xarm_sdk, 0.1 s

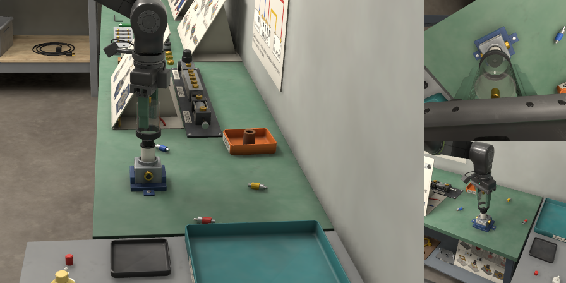R 528 -105 159, 0 0 -100, 39 92 0, 50. Base. Camera 395 -1542 752, 17 90 -41, 98 -17 4
arm.set_servo_cartesian([528.3, -105.2, 159.5, -179.9, -0.1, 157.1])
arm.set_gripper_position(387)
base.move(0.0, 0.0, 0.0)

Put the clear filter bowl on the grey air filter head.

arm.set_servo_cartesian([527.3, -105.7, 139.8, -179.9, -0.1, 157.1])
arm.set_gripper_position(310)
